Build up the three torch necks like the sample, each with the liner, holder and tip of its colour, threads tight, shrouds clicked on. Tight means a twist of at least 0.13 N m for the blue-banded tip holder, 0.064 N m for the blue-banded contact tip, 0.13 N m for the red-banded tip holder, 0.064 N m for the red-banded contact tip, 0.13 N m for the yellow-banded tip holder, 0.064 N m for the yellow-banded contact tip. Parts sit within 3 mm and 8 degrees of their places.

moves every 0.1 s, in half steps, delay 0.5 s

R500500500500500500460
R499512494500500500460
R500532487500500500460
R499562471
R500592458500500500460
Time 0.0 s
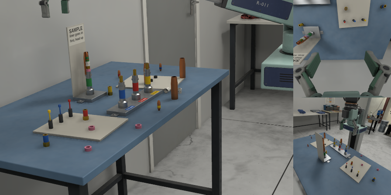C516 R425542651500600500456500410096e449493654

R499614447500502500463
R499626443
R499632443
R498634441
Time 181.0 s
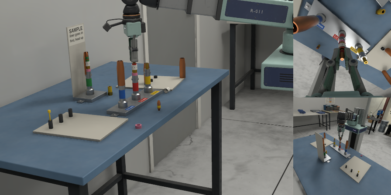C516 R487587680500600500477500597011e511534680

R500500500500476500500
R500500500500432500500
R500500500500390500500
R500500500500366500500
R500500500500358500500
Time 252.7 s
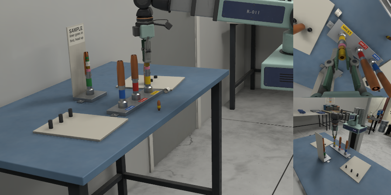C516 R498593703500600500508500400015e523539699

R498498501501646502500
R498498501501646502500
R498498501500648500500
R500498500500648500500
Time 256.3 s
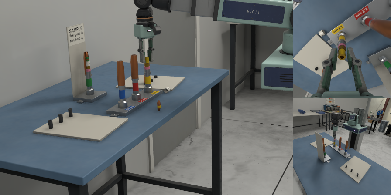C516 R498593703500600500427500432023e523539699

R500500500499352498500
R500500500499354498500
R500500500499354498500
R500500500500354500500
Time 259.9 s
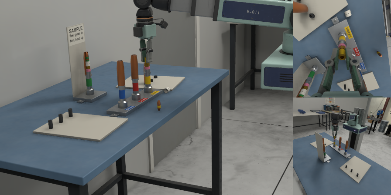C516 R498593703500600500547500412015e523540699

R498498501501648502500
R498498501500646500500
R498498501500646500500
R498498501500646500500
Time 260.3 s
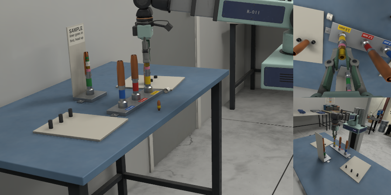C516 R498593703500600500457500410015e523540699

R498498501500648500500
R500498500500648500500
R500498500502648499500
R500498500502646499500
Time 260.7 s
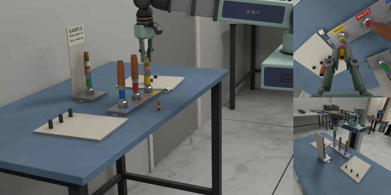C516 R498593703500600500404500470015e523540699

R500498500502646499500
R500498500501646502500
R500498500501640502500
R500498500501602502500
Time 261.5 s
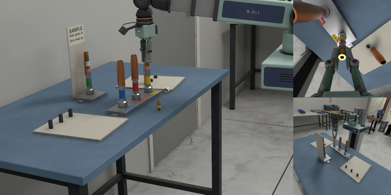C516 R498593703500600500469500595015e523540699

hold
R500496500500500500514
hold
hold
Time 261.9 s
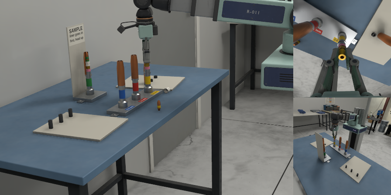C516 R498593703500600500493500600015e523540699

hold
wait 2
R500502500500478500500
R500506500500436500500
R500508500500398500500
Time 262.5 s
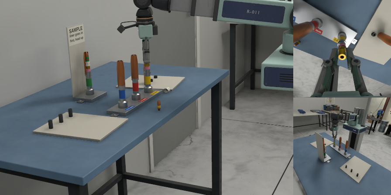C516 R498593703500600500493500600029e523539699

R500510500500376500500
R500510500500368500500
R500510500500366500500
R500510500500364500500
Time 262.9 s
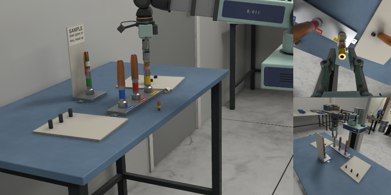C516 R498593703500600500487500599029e523539699

R500510500500364500500
R500510500500364500500
R500508500500364500500
R500506500500364500500
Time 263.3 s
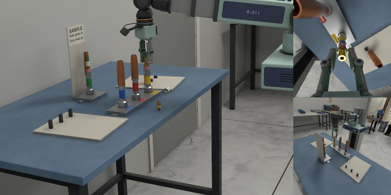C516 R498594703500600500427500569029e523541699

R500504500500364500500
R500502500500388500483
R500500500500428500500
hold
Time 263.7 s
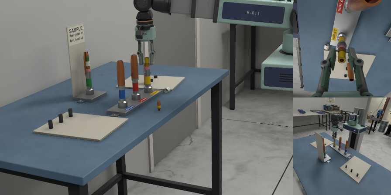C516 R498596703500600500401500489029e523542699

hold
R500500500
R500500500500500500500
R500500500500500500494
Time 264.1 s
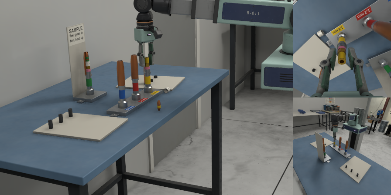C516 R498597703500600500425500434029e523543699

hold
hold
R500500500500540500500
R500500500500578500500
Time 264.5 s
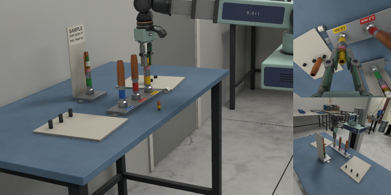C516 R498597703500600500431500428017e523543699

R500500500500610500500
R500500500500620500500
R500500500500624500500
R500500500500624500500
R500500500500624500500
R500500500500622500500
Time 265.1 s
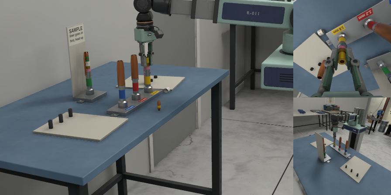C516 R498597703500600500411500455017e523543699

R500500500500612500500
R500500500500600500500
R500500500500586500500
R500500500500570500500
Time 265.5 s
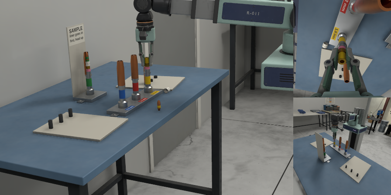C516 R498597703500600500405500531017e523543699

R500500500500548500500
hold
hold
hold
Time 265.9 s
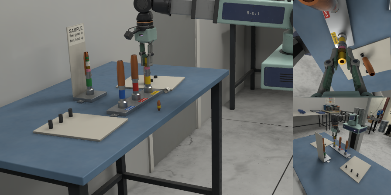C516 R498597703500600500432500573017e523543699

hold
hold
R500500500500502500512
hold
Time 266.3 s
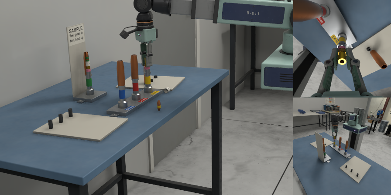C516 R498597703500600500447500585018e523543699

hold
hold
hold
hold
R500486500
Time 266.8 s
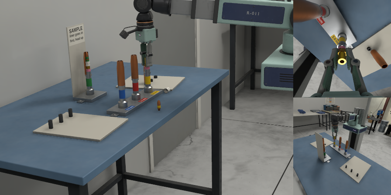C516 R498597703500600500448500585030e523543699

R500470500
R500452500
R501440502
R508438507498498505500
R521442516494494510505
R544466532487488520500
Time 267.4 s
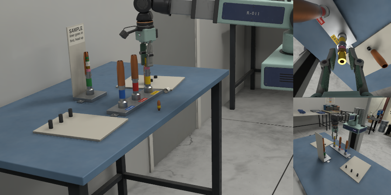C516 R498596703500600500448500586030e523541699

R565494546478482528500
R576522556469474542500
R579540557460468551500
R570554548452466557500
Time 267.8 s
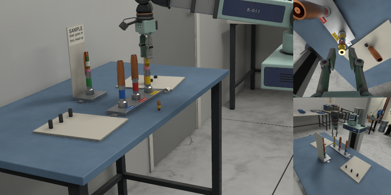C516 R499586703499600499448500585030e525533700

R560564540448464557500
R547576533446466553500
R538588528446466549500
R529596519451472542500
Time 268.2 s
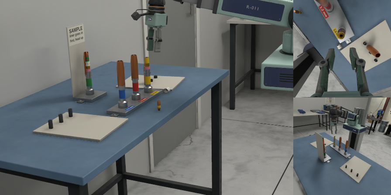C516 R511587712479596482436501577035e545537714

R520600515460476533500
R512586507473484522500
R506570504482488513500
R504544500
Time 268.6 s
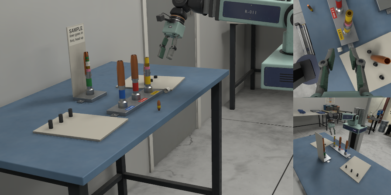C516 R519597717461579452423501564035e563556733

hold
hold
R500502500
hold
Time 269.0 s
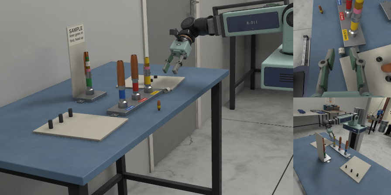C516 R522614719456557431415500553035e566576743

hold
R493512490500496500500
R486526480500494500500
R483534475500494500500
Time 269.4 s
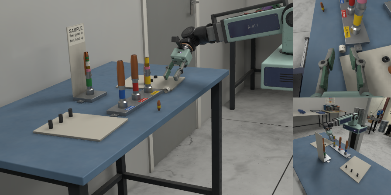C516 R522616719457556429415500552035e566579744

R484532477
R488530479
R489528481
R493524486
R495518489
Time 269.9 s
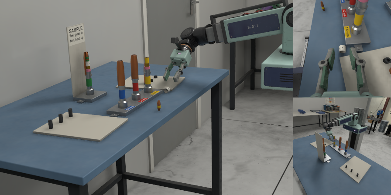C516 R521619717458556428414500550035e563582743

hold
hold
hold
R500500500500500500476
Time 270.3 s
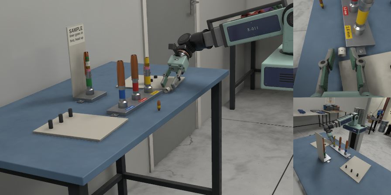C516 R519624714459556428413500549035e561585740

hold
hold
hold
hold
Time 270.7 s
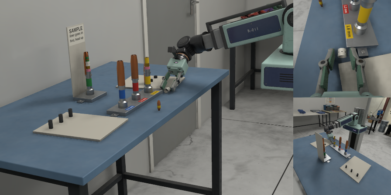C516 R518626713459556428413500549035e561586740

hold
R499484498
R499466498502498499500
R499434498513488494500
